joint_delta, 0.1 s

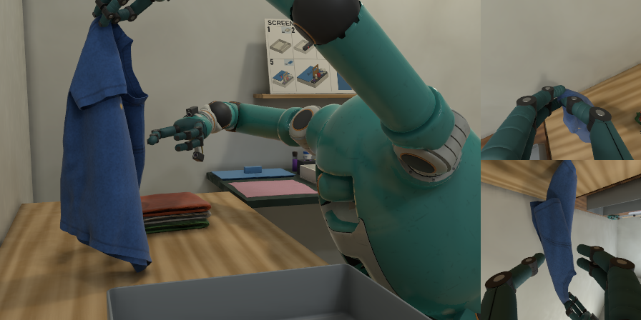R joints 67 92 -27 143 38 -27 -28, 495 -97 237, 67 72 -17, -73 68 1, 49, tips 0 -33 145, 12 32 147, -12 32 147. L joints 153 52 -70 81 -104 88 -59, 620 40 472, 81 -11 -57, -36 -87 -35, 0, tips 0 6 146, 12 -1 147, -12 -4 148. Torso joints 351. Base. Camera 686 1007 357, -30 -94 -14, -95 30 0

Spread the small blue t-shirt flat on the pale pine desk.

R545447478502492419496499t500500500i500501500m500500500 L508485485478484519526500t500466476i500527483m500530483
